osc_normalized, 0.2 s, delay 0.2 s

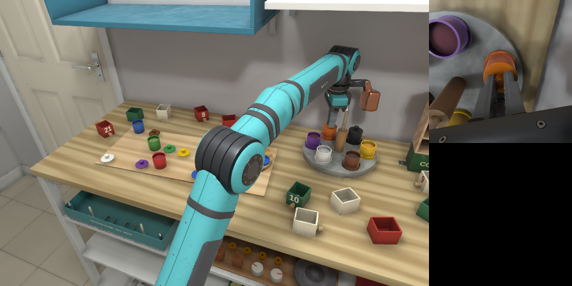R 775 -550 82, 0 0 -100, 100 -3 0, 11. Camera -154 -244 641, 82 10 -57, 8 -100 -6

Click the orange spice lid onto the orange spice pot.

[-0.002, -0.002, 0.023, 0.002, 0.007, 0.000, 0.54]
